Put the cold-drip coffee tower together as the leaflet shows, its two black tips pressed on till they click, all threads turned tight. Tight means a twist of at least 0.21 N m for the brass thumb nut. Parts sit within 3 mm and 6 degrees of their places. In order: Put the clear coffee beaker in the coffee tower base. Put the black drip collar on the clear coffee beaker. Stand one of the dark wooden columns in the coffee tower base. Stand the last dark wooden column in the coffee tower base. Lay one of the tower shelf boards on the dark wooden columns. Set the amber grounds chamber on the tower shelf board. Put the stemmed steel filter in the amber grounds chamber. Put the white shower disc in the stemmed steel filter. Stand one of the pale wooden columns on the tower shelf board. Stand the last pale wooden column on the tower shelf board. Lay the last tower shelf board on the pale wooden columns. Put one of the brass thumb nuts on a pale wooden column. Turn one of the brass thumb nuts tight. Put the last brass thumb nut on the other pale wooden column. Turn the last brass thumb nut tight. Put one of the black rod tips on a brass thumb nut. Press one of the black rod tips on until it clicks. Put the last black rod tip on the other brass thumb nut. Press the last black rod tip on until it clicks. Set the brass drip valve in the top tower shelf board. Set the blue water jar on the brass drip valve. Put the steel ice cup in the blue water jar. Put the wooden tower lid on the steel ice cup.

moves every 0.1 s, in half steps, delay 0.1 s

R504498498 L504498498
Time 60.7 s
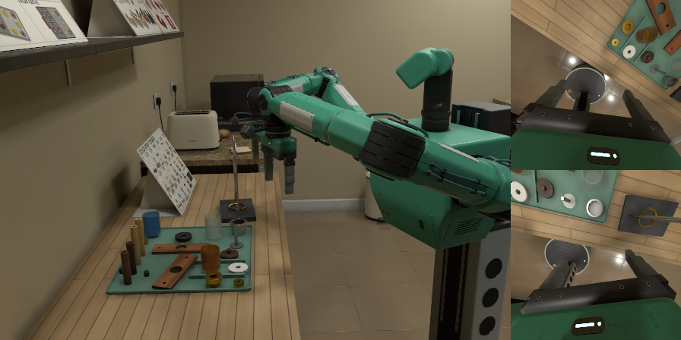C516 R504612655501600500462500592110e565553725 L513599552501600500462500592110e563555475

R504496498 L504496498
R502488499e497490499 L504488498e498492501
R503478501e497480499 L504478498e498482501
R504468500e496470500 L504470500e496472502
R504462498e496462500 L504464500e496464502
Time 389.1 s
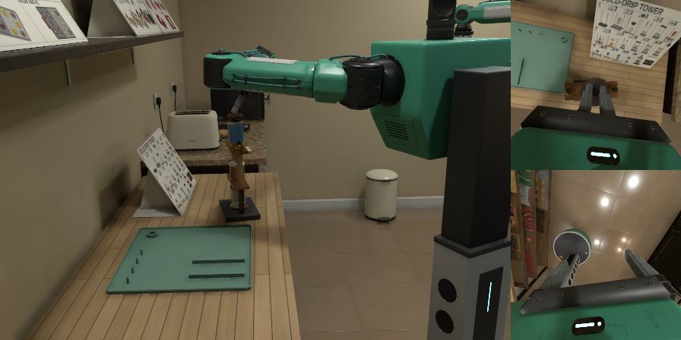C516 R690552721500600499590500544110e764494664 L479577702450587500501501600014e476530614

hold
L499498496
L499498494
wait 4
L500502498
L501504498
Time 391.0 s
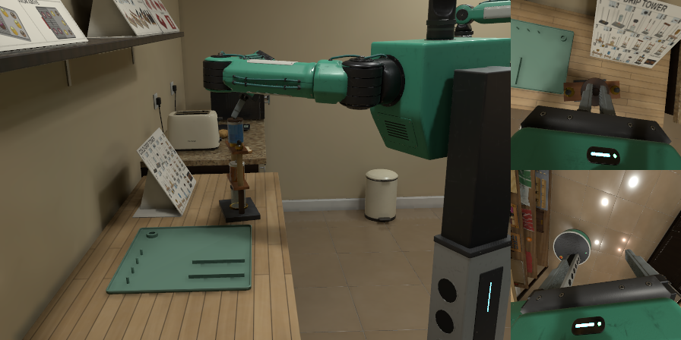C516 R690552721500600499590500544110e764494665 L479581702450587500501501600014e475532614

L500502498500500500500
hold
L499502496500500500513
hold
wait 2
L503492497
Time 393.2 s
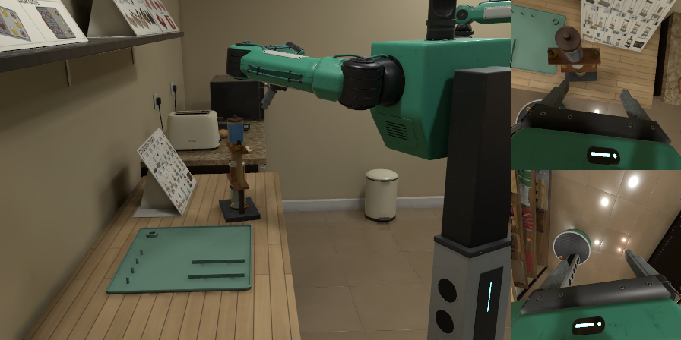C516 R690552721500600499590500544110e764494664 L507575722450587499501501600100e491525639

hold
hold
hold
hold
hold
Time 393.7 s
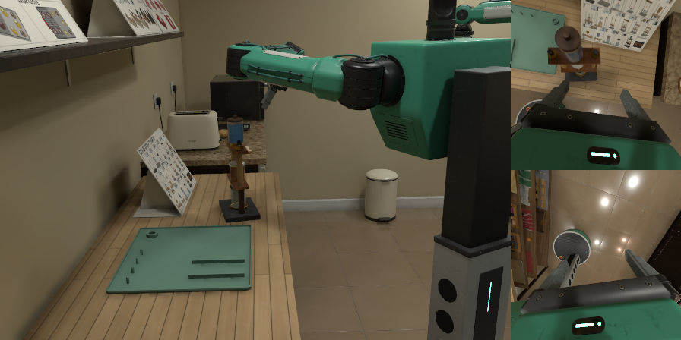C516 R690552721500600499590500544110e764494664 L507575722450587500501501600100e491525639

hold
hold
hold
hold
hold
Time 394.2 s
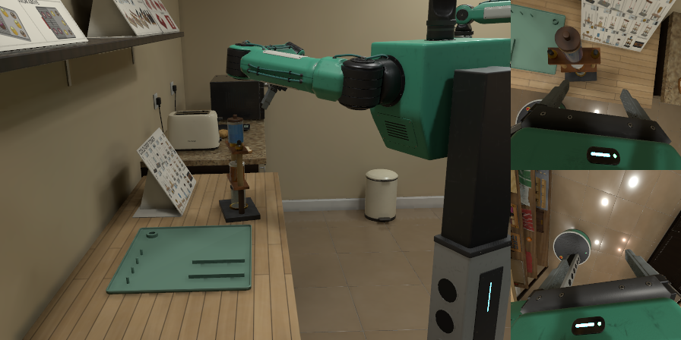C516 R690552721500600499590500544110e764494664 L507575722450587500501501600100e491525639

done
